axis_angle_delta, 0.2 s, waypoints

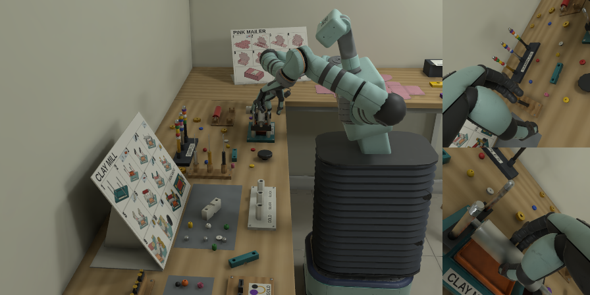R 444 0 68, 0 0 -100, 100 2 0, 24, tips 12 22 104, 20 58 105, 5 58 105. L 408 370 243, 0 0 -100, -91 42 0, 39, tips 12 -13 105, 20 -65 105, 5 -65 106. Base. Camera 410 1788 783, 10 -90 -43, -99 -10 -2

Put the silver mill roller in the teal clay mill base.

right position: 0.0 0.0 0.1; gripper: 2.4; thumb: 0.0 -0.1 0.0; index: 0.0 0.1 0.0; middle: -0.1 0.1 0.0
left position: 1.9 2.7 2.7; rotation: 0.89 0.43 0.19 0.1; gripper: 3.8; thumb: 0.0 -0.1 0.0; index: -0.1 0.0 0.0; middle: 0.0 0.1 0.0
